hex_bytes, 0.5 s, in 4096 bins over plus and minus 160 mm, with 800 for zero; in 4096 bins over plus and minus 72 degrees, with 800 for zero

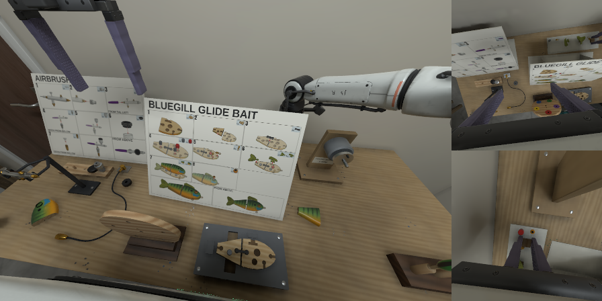R 200 438 413, 0 100 3, -14 3 -99, 23. L -248 135 322, 0 100 0, 99 0 -12, 128. Base. Head 7 46. Camera 458, 0 72 69, 100 0 0

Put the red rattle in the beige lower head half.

8008008007FD7FD7F7B36800800800800800800000800800800800800
